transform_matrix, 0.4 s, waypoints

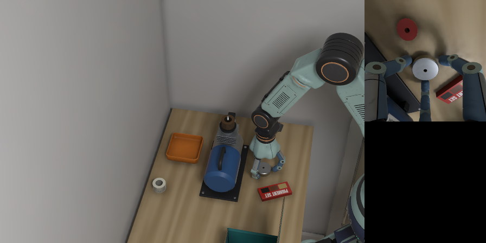R 282 -204 15, -1 0 -100, -27 96 0, 57, tips 0 -37 146, 31 18 146, -32 18 146. Camera 665 1020 1567, -7 -69 -72, -99 15 -4
matrix: -0.962 -0.274 -0.007 0.282 -0.274 0.962 0.000 -0.204 0.006 0.002 -1.000 0.015; gripper: 0.057; thumb: 0.000 -0.037 0.146; index: 0.031 0.018 0.146; middle: -0.032 0.018 0.146

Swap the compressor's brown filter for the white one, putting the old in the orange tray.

matrix: -0.961 -0.275 -0.006 0.282 -0.275 0.961 0.001 -0.204 0.005 0.002 -1.000 0.026; gripper: 0.060; thumb: 0.000 -0.038 0.146; index: 0.033 0.019 0.146; middle: -0.033 0.019 0.146
